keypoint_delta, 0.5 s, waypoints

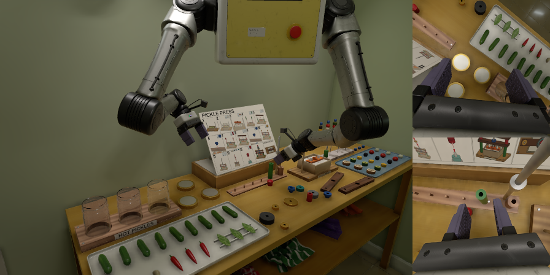R 349 471 1130, -53 71 47, 65 -1 76, 40. L -35 315 966, 52 79 -32, -50 -2 -86, 94. Base. Camera 594, 0 31 95, 100 0 0

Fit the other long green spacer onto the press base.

R471537526500501499500502499 L500500500 B500500500
